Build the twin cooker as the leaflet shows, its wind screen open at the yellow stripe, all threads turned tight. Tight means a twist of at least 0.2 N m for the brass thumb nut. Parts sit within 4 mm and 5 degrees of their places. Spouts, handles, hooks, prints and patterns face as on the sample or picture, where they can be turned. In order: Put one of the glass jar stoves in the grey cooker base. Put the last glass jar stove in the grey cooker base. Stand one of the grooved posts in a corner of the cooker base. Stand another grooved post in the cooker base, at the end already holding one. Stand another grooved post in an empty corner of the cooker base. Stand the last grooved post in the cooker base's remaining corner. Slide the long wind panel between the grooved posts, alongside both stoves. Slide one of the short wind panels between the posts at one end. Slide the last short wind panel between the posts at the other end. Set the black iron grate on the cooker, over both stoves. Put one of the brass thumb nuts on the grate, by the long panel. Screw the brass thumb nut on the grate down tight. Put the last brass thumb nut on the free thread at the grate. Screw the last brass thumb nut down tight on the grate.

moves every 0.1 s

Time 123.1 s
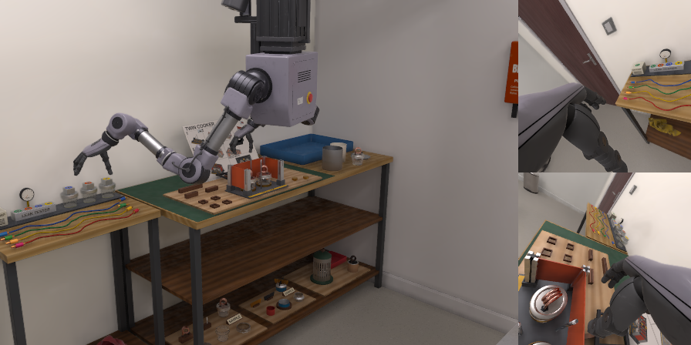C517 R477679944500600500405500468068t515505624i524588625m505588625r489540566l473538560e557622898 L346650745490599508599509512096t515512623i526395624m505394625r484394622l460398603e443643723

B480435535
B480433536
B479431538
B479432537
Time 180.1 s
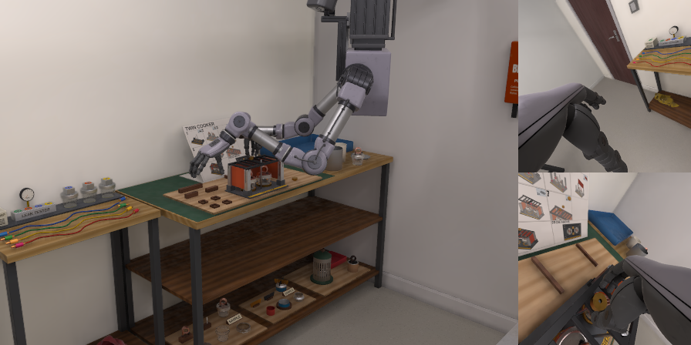C517 R487683941500600500549500587045t515517624i523577625m505577625r489540565l473538559e552635891 L450650742489599504591509541096t515512623i526395624m505394625r484394622l460398603e549643749

R504475502500499500500
R517482509500493500500
R532494517500487499500
R544504523500483499500
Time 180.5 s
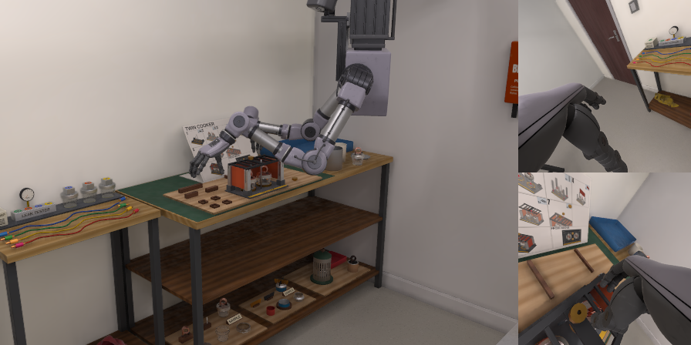C517 R497677946500600500538500592047t515516624i523578625m505578625r489540566l473538559e560641893 L450650742489599505591508541096t515512623i526395624m505394625r484394622l460398603e549643749

R546507525500482500500
R547507525500482500500
R546504524500482500500
R545502524500482500500
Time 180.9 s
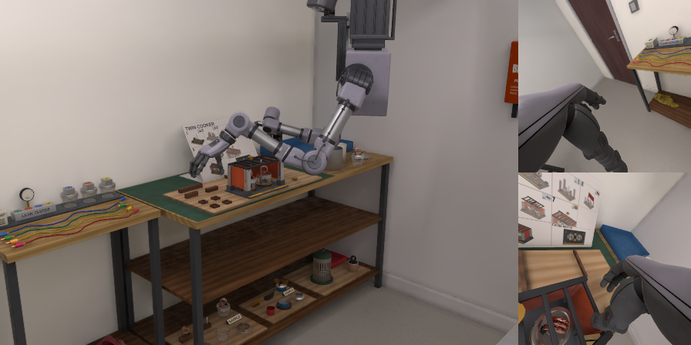C517 R517679956500600500512500599047t515516624i523578625m505578625r489540566l473538559e585651903 L450650742489599505591508541096t515512623i526395624m505394625r484394622l460398603e549643749

R544504524500482500500
R538515520500482500500
R533527517500482500500
R528536514499482500500
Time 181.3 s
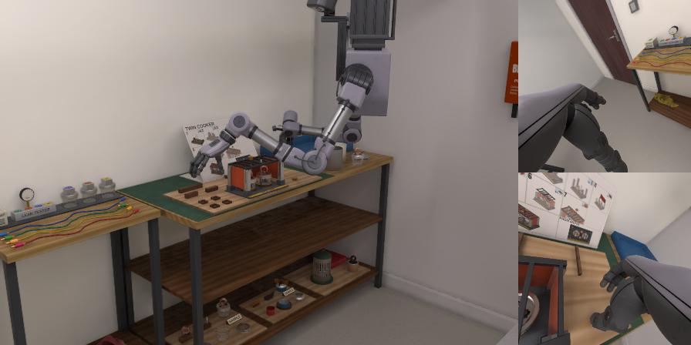C517 R532687964500600500485500599047t515516624i523578625m505578625r489540566l473538559e613649917 L450650742489599505591508541096t515512623i526395624m505394625r484394622l460398603e549643749

R525540513499482500500
R523543513500482500500
R523545512500483501500
R520539511500485501500
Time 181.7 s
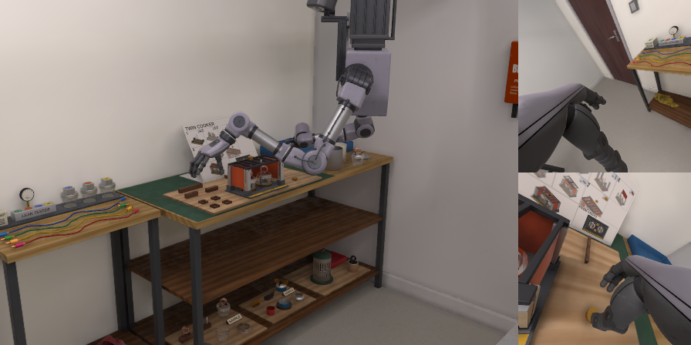C517 R542705969500600500460501592047t515516624i523578625m505578625r489540566l473538559e629643923 L450650742489599505591509541096t515512623i526395624m505394625r484394622l460398603e549643749

R517533509500487500500
R511523506500491500500
R507515504500495501500
R503507502501498501500
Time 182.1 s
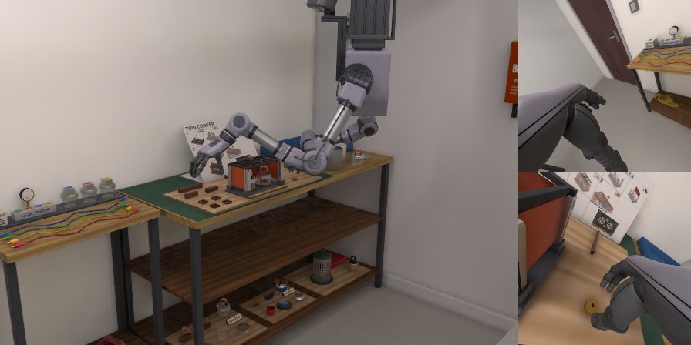C517 R546714972500600500449500586047t515516624i523578625m505578625r489540566l473538559e633642923 L450650742489599504591509541096t515512623i526395624m505394625r484394622l460398603e549643749

hold
R500500500500500500500
hold
hold
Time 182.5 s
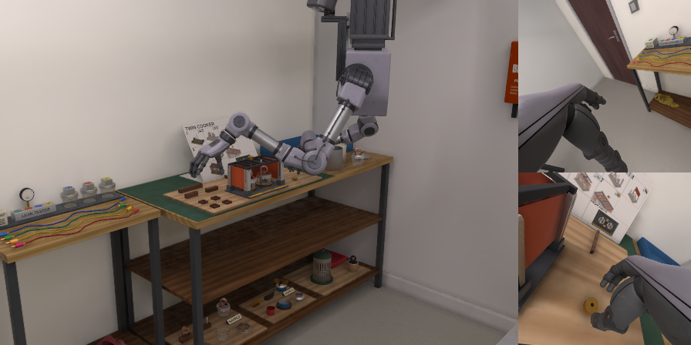C517 R547714972500600500449500586047t515516624i523578625m505578625r489540566l473538559e633642923 L450650742489599504591509541096t515512623i526395624m505394625r484394622l460398603e549643749

hold
hold
R499499500
hold
R499500500
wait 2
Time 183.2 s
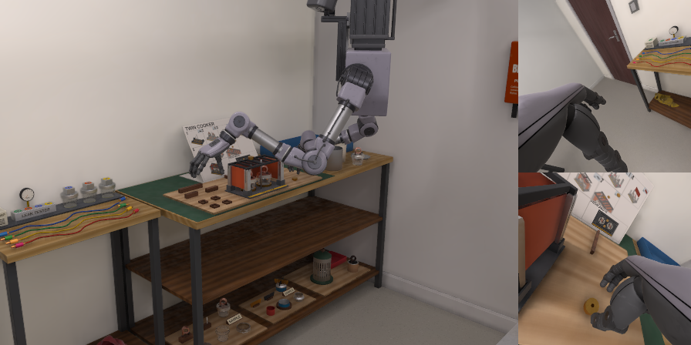C517 R546714972500600500449500586047t515516624i523578625m505578625r489540566l473538559e633642923 L450650742489599504591509541096t515512623i526395624m505394625r484394622l460398603e549643749

R500503500
R500507499
R500513499
R500518499
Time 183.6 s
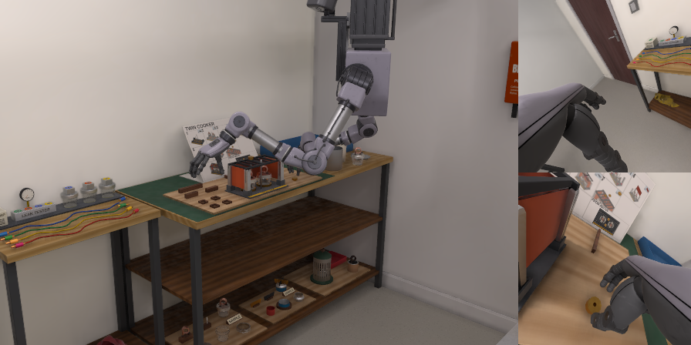C517 R546717971500600500449500586047t515516624i523578625m505578625r489540566l473538559e632643922 L450650742489599504591509541096t515512623i526395624m505394625r484394622l460398603e549643749

R500518500
R500515500
R500512500
R500508500
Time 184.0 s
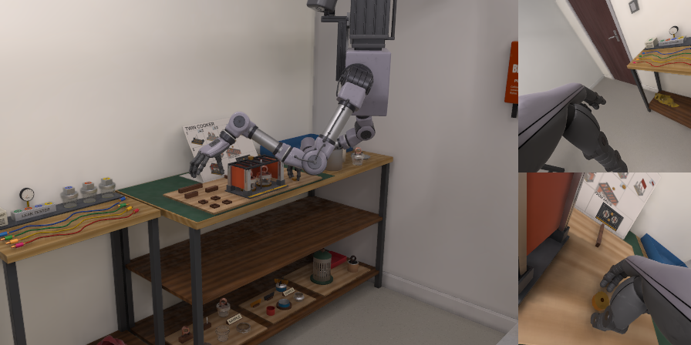C517 R546724971500600500449500586047t515516624i523578625m505578625r489540566l473538559e628646918 L450650742489599504591509541096t515512623i526395624m505394625r484394622l460398603e549643749

R500504500
hold
hold
Rt500503500i500498500m500498500
R500499500t500506500i500495500m500495500
